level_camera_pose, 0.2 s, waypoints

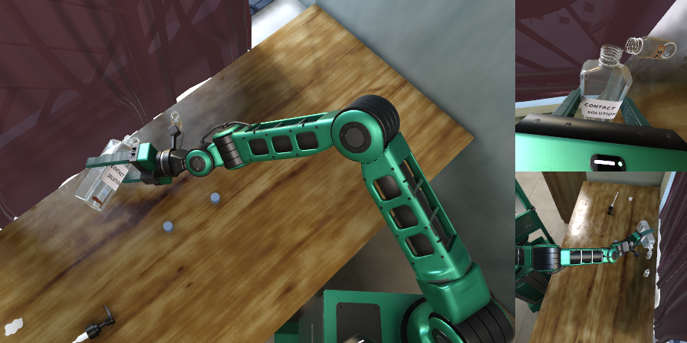R -339 1135 481, -94 34 2, 34 94 -9, 76. Camera 1218, 4 92 39, 100 -4 0
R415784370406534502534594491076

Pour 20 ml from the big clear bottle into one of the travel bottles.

R415784370406533501532594488070
